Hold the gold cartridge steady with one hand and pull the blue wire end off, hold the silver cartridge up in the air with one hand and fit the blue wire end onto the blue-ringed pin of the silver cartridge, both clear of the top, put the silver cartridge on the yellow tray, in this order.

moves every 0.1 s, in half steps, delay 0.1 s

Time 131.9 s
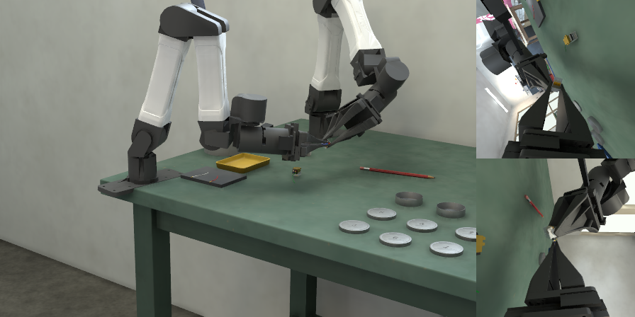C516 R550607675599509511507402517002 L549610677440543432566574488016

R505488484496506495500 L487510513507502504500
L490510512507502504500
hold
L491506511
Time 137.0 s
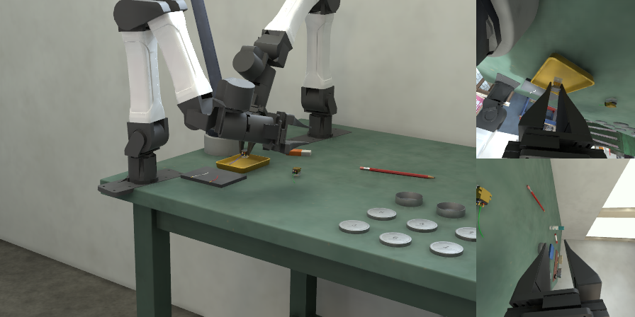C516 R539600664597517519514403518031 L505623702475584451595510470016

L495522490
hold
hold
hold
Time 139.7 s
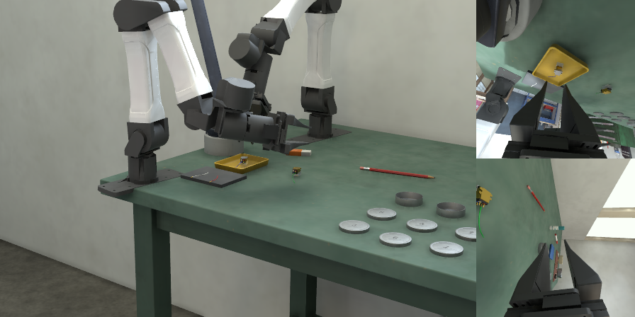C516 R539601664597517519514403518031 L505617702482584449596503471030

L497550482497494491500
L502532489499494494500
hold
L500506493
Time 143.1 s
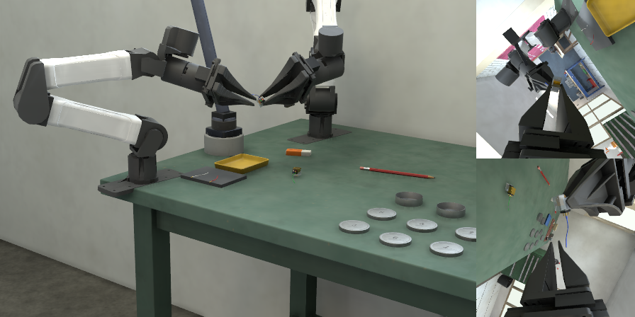C516 R509585681594526477533416543011 L514588692421517442554564446016

R484488535489492498500
hold
hold
hold
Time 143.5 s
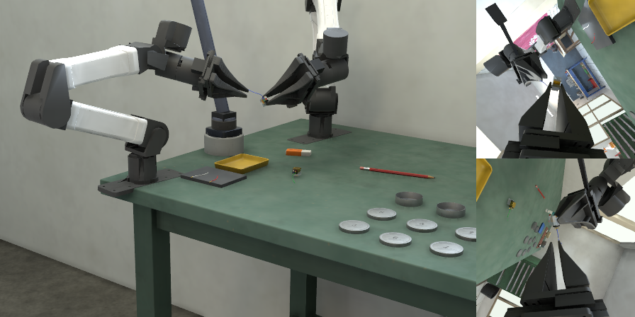C516 R507583689596524484528418550011 L515588691420514442551566445016

R500498493500504500500
hold
L499498502
R504498500
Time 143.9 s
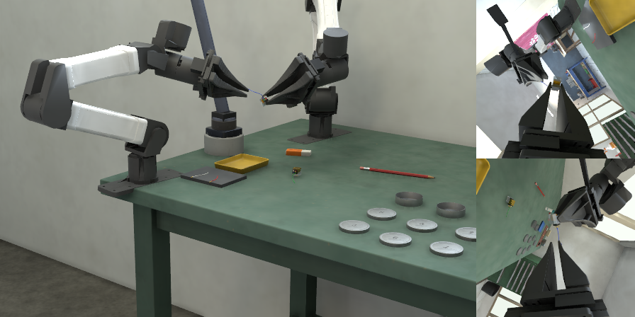C516 R507582688596523483529418549011 L515588691420514442551566445016

R526490515506496494500
R550482525510492488500
R558492525509492489500
R550502523504494493500
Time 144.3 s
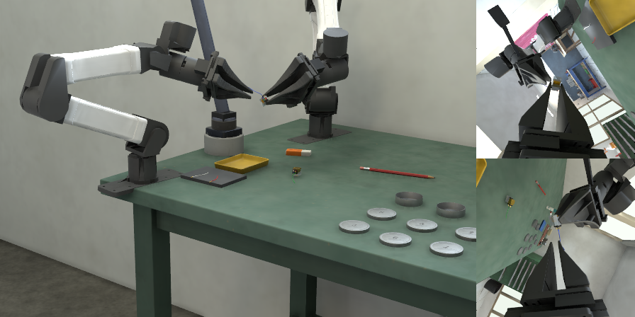C516 R510584688595524481530418549011 L515588691420514442551566445016

R532500516
R518496512500496496500
hold
hold
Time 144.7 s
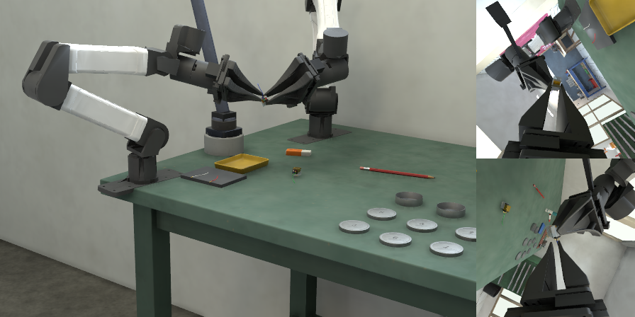C516 R515585689596523482529417548011 L515588691420514442551566445016

hold
hold
R502496504501498498497
hold
R502496504501498498497
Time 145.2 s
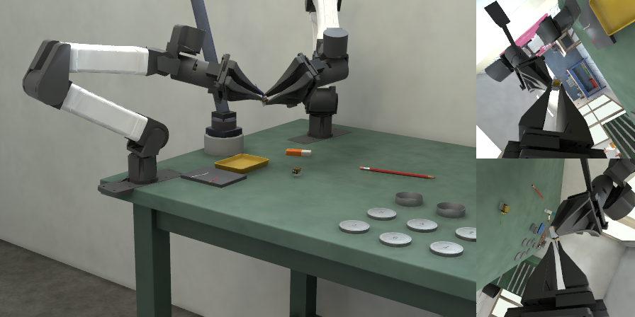C516 R515585690596523483528417548005 L515588691420514442551566445016

hold
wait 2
R496508509498494503500 L502488489493496500500
R492520516496490509506 L506478480488492500500
R490524520495486511500 L509472475484490499500
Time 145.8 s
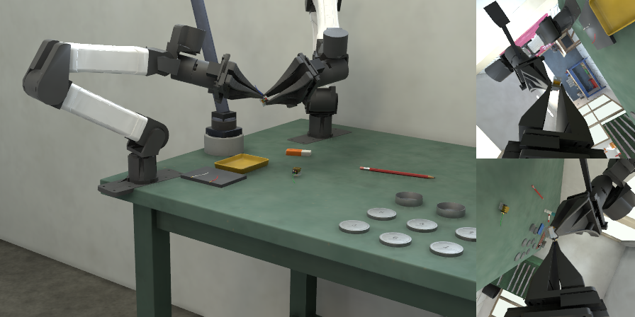C516 R515585690596523483528417548002 L515588691420514442551566445016

R489528521496486514500 L511466472481488500500
R489530521496486514500 L510464470
R488532523496484514500 L508464472481490500500
R490528520497486512500 L506468475
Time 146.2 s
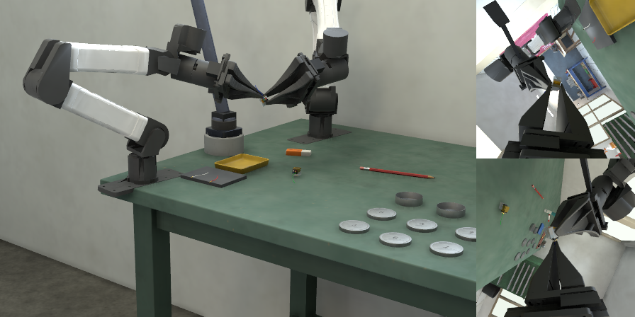C516 R515585691596523484528417549002 L515587691420514441552566445016

R490524515496488509500 L505474482486494500500
R496512507500494504500 L499486490493498500500
R500498500500500500500 L497500498499502502500
R502492494499502497500 L495508504503504502500
R503488492500504496500 L496514509506504502500
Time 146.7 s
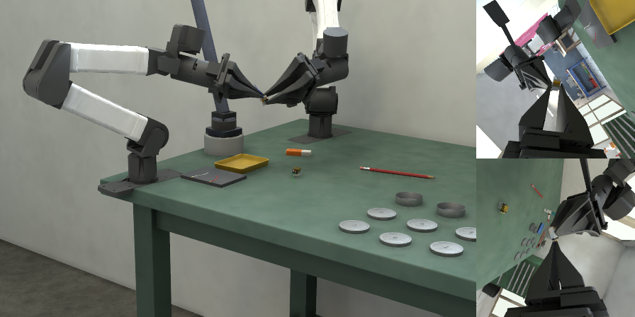C516 R515585690596523483528417549002 L515587691420514442551566445016

R503484492
hold
hold
hold
R502488497500502496510
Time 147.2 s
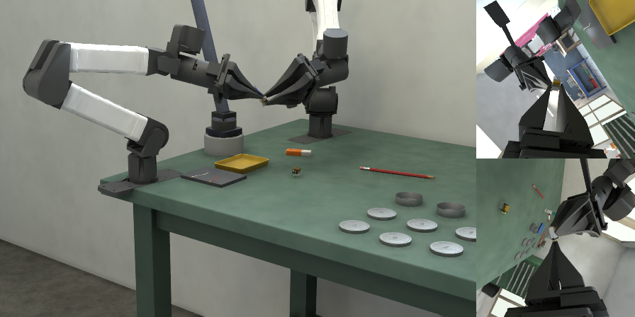C516 R515584689596523482528417549002 L515588691419514442551566445016

R502488497500502496507
hold
hold
R488504482496510502500
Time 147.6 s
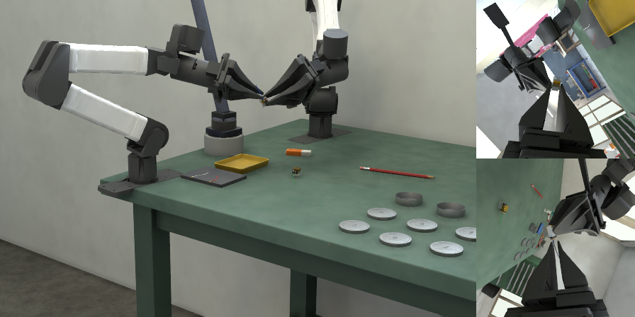C516 R515584689596522482528417548008 L515588691419514442551567445016

R463528457489522514500
R444536454481522519500
R433524471478506519500
R443498470482502512500
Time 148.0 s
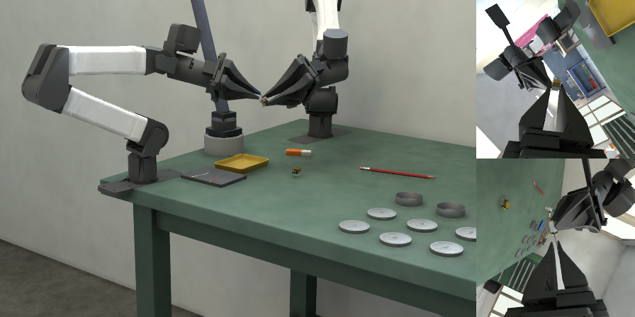C516 R512584688595523480530418549008 L515588691419514442551567445016

R465466444493514503500
R483460430499524497500 L506530502510494485500
R493470441502524497500 L522576500520478461500
L533616500530466431500
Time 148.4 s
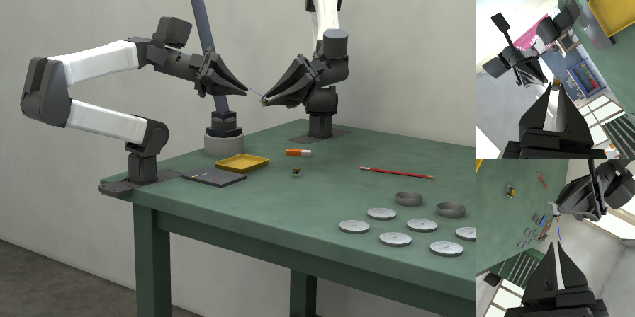C516 R506580683594524475534420550008 L515589692419515443551567446016

L538646508539458406500
L538652522543456392500
L536642540545458389500
L532622549543464392500
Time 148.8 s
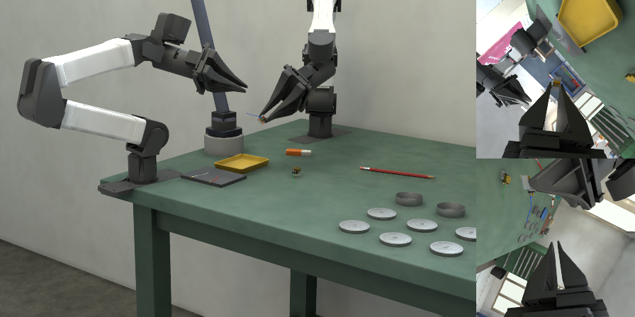C516 R506578679593523470536420548008 L514601691435542437574553459016

L529600552539470399500
L517576547532478409500
L503556540525484424500
L487538527517492440500
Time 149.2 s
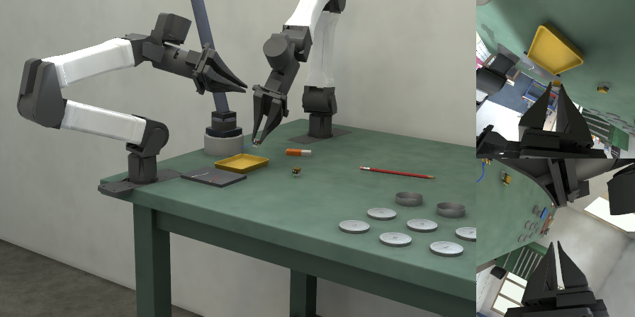C516 R506578679593523470536420548008 L511615697468575442594520474016

L471524515513498458500
L472514506507500474500
L483508504
L498506503
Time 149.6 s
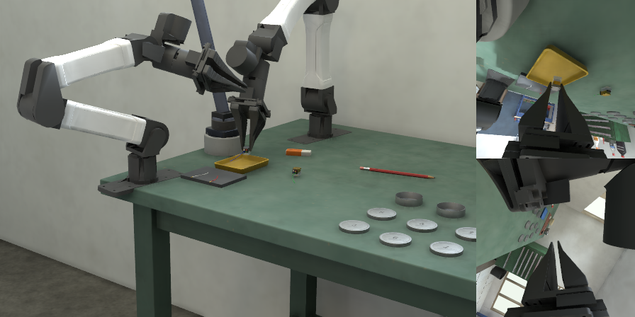C516 R506578679593523470536420548008 L505619699486584447596500474016

hold
hold
hold
hold
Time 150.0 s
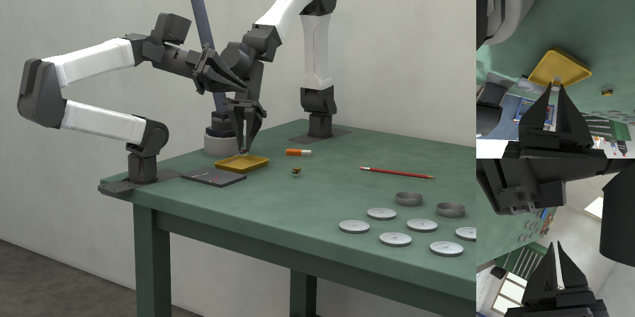C516 R506578679593523470536420548008 L504619700488585448596497474016

R477510469500518500522 L498512492497498501500
R459514452500530500500 L494524484493496503500
R453500477501520498500 L496534488494496501500
R457486508497504498500 L500534493497498501500
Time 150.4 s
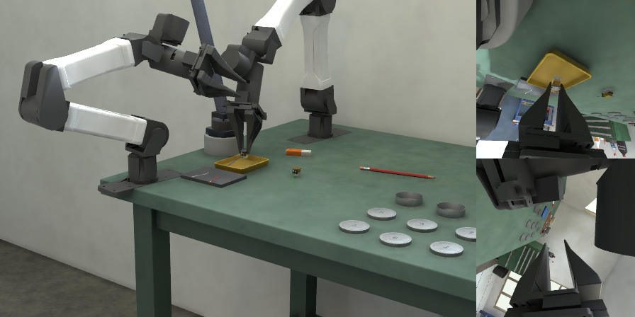C516 R503579679592524469536419546030 L504622700489585448596497474016

R469482515495498497500 L500522493
R481486500496502495500
hold
hold
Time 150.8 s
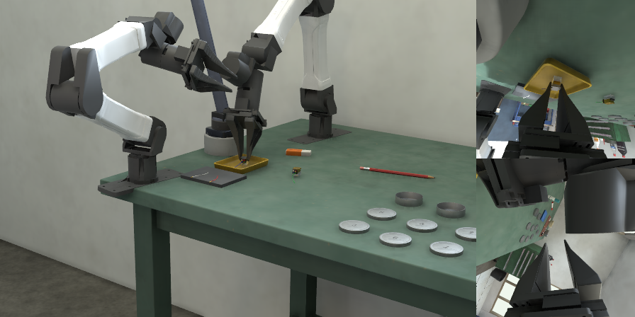C516 R499577683593524472535419548030 L504625699489585448597497474016

hold
hold
L499502497500498500514
hold
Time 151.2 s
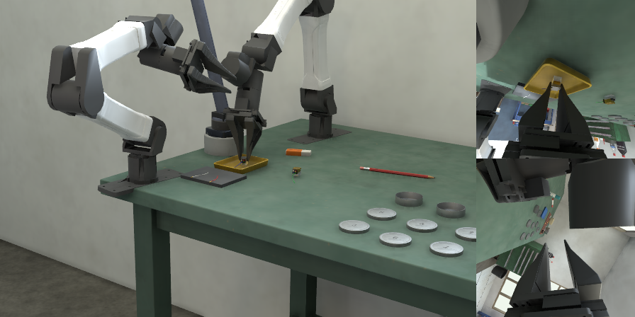C516 R499577682593523470535419547030 L504625699489584448597497474018

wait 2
L503498499500498500500
L518490521507498493500
L533478541514496485500
L540456552518496483500
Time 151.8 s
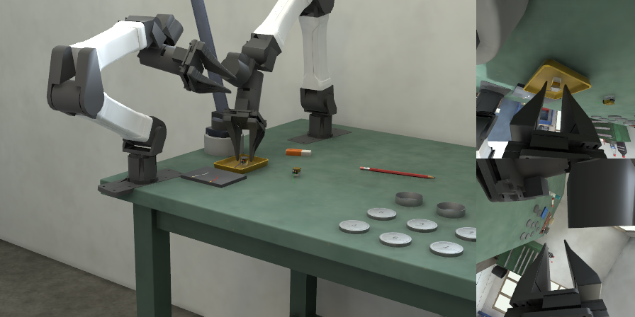C516 R499577682593523470535419547030 L505625700489585448597496474030

L539436551
L518414531504496493500
L499400509493498503500
L493420500491498506500
